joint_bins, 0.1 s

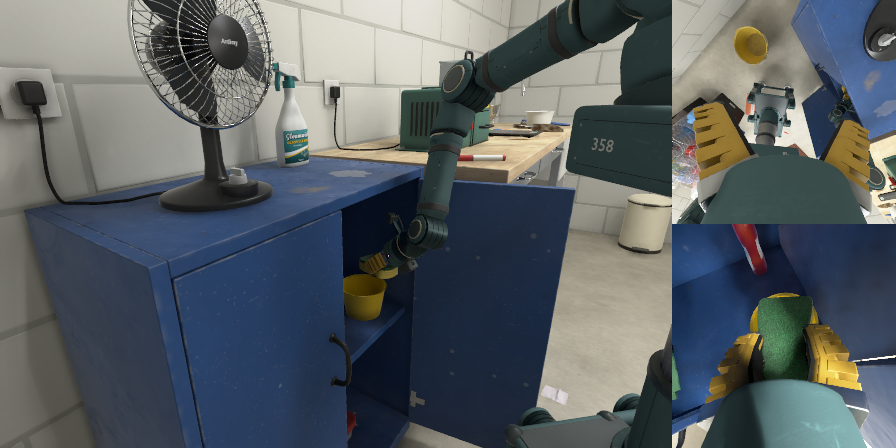R joints 71 86 17 89 3 -63 151, 377 -544 176, 38 -66 -65, -87 -50 0, 41. L joints -32 42 -5 71 -14 77 33, 580 -45 780, 0 0 -100, 0 -100 0, 87. Torso joints 225. Camera 611 334 592, -13 -94 -32, -99 14 -3

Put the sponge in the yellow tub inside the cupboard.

126 135 128 111 128 137 127 109 128 128 128 128 128 128 128 254 128
